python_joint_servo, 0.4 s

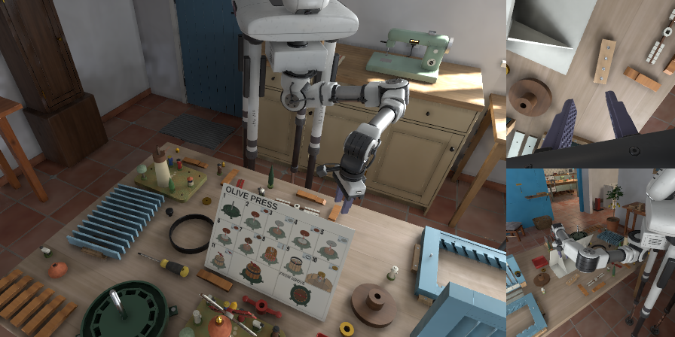R joints -57 106 87 102 73 89 40, 731 37 247, -1 -1 -100, -100 -8 1, 39. Torso joints 683. Base. Camera 1385 -336 972, -76 11 -64, 13 99 2
arm.servo_j([-1.002, 1.851, 1.519, 1.789, 1.274, 1.558, 0.700])
arm.gripper.move(0.039)
torso.move(0.683)
base.move(0.000, 0.000, 0.000)

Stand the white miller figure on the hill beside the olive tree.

arm.servo_j([-0.986, 1.821, 1.605, 1.467, 1.311, 1.558, 0.644])
arm.gripper.move(0.038)
